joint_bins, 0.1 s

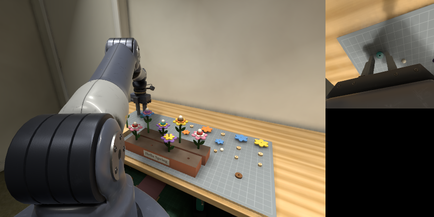R joints -31 78 28 0 74 31, 630 341 32, -1 0 -100, -1 -100 0, 33. Torso joints 542. Base. Camera -31 -192 421, 79 47 -39, 50 -86 -1

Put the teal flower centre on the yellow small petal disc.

128 129 128 128 127 128 77 128 128 128 128
